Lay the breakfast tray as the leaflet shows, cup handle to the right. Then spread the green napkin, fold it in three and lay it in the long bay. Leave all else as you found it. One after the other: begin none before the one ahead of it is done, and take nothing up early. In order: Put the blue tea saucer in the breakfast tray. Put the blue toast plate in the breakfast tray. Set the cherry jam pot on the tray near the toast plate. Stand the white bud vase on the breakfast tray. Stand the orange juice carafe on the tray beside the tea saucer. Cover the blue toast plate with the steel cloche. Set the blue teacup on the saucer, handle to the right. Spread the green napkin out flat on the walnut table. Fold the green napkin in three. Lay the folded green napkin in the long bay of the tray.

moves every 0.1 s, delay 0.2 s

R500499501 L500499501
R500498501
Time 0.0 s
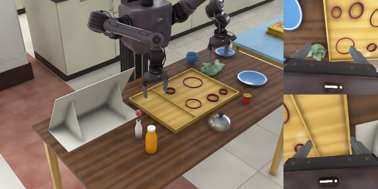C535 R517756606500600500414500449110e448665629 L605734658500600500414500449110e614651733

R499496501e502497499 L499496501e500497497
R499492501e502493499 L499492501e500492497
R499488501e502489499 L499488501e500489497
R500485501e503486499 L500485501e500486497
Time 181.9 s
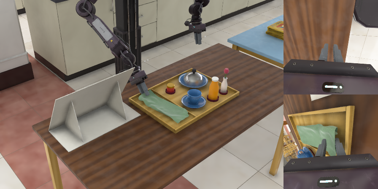C535 R505770625540577450452564560024e423672695 L594752744514597480445525580014e609652825

R493476508e482484496
R495471506e482481493
R497472504
R499479502
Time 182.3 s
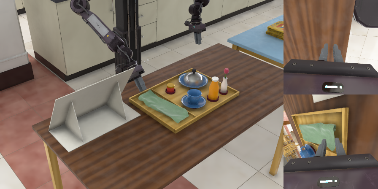C535 R501762629540577450452564559024e415666694 L594752744514597480445525580014e609652825

R499487502
hold
hold
hold
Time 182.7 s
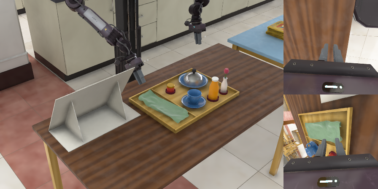C535 R501754630540577450452564560024e412662693 L594752744514597480445525580014e609652825

hold
R500500500499496503515
R501501500499490506500
R503503500498483511500
R503505500497478516500
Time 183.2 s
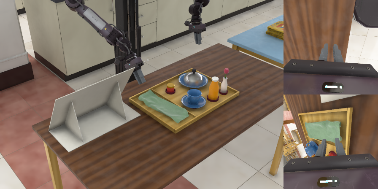C535 R501754629540577451447563557024e412661691 L594752744514597480445525580014e609652825

R503505500497475518500
R504505500497473519500
R503505500496472519500
R503504500497472519500
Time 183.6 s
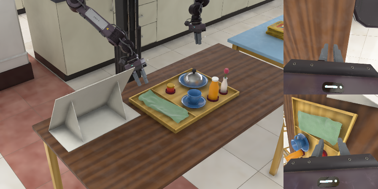C535 R502756629536585462418548531039e417661684 L594752744514597480445525580014e609652825

R503505500497472519500
R503505499497473519500e523502484
R502505499497475518500
R502506498497478516500
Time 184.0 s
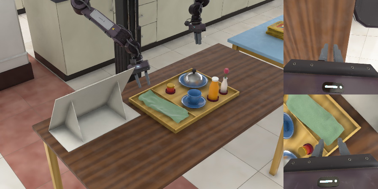C535 R504759628524593471403522490039e425661677 L594752744514597480445525580014e609652825

R501511499498484511500
R502513499499491506500
R501516499499496503500
R502517498
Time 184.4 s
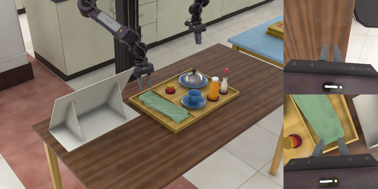C535 R505763627513596473408502462039e433664674 L594752744514597480445525580014e609652825

R502517499
R501515499
R501511500
R500506500
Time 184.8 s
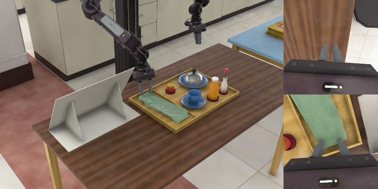C535 R506771626512596473408500460039e437667675 L594752744514597480445525580014e609652825

R500496500
R499485500
R499474500
R499468501
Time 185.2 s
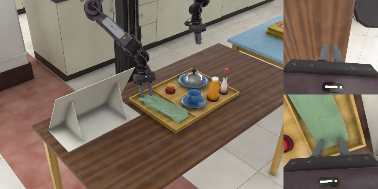C535 R506771626512596473408500460039e437667675 L594752744514597480445525580014e609652825

R499471501
R499479501e496492494
R500489500
hold
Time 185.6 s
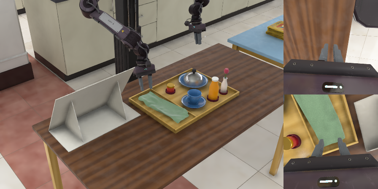C535 R506760626512596473408500460039e432662673 L594752744514597480445525580014e609652825

hold
hold
hold
B507500500
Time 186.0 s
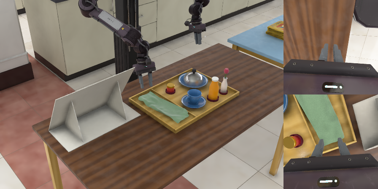C535 R506758626512596473408500460039e432662673 L594752744514597480445525580014e609652825

B518500500
B530500500
B538500500
B541500499
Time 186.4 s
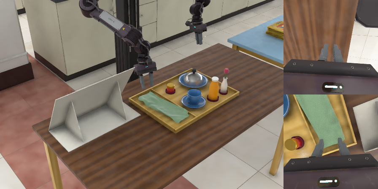C535 R510757621512595473408500460039e437662667 L598752739514597479445525580014e613652819

B538500499
B530500500
B518500500
hold
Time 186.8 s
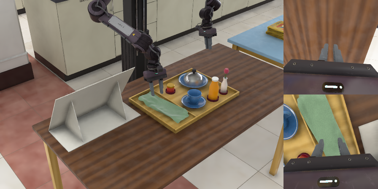C535 R522759606511596473408500460039e447662655 L610753724514597480445524580014e624652807

hold
hold
hold
hold
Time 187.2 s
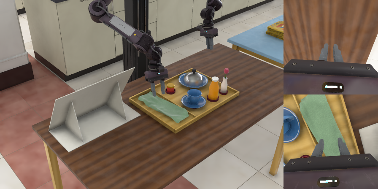C535 R521757607512595473408500460039e447662654 L609752725514597480446525580014e624652806

hold
hold
hold
hold
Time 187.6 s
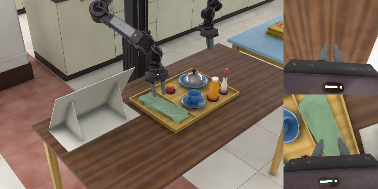C535 R522758606512596473408500460039e448662654 L610753724514597480445524580014e624652806

hold
R505501494499500499480
R512503486498500499500
R521506475496500498500
